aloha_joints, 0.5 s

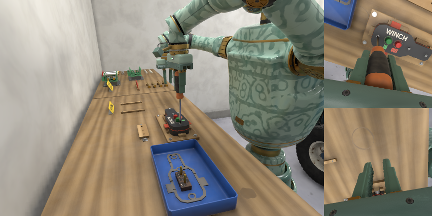R joints 121 72 -103 126 136 -112 -1, 395 -318 148, -1 0 -100, -100 -1 1, 18. L joints 134 15 -110 102 147 -90 113, 433 31 198, 0 1 -100, 16 -99 -1, 29. Torso joints 275. Base. Camera 619 662 375, -17 -92 -35, -98 20 -5
[2.334, 0.270, -1.920, 1.786, 2.567, -1.575, 1.970, 0.26, 2.116, 1.261, -1.801, 2.193, 2.379, -1.960, -0.016, 0.17, 0.275, 0.000, 0.000, 0.000]

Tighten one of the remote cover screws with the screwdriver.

[2.096, 0.323, -1.654, 1.791, 2.496, -1.858, 1.014, 0.00, 2.116, 1.261, -1.801, 2.192, 2.380, -1.960, -0.016, 0.17, 0.275, 0.000, 0.000, 0.000]
